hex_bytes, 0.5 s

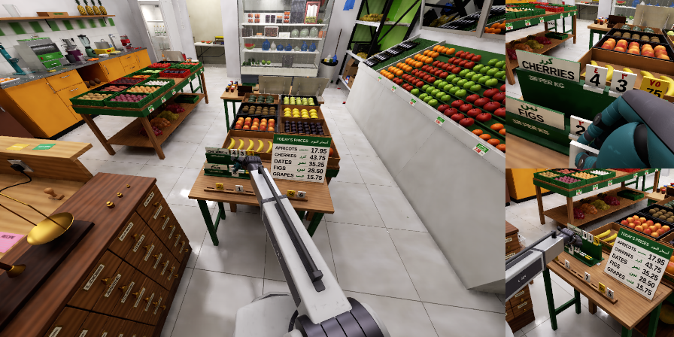R -108 701 742, -54 84 6, 12 1 99, 1, tips 15 39 122, 23 56 121, 6 55 123, -8 29 65, -17 31 57. Base. Camera 838, 0 68 73, 100 0 0

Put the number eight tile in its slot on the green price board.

6F2B647E87FC8037EFFFF800800800800800800800800800800800800800800800800800800
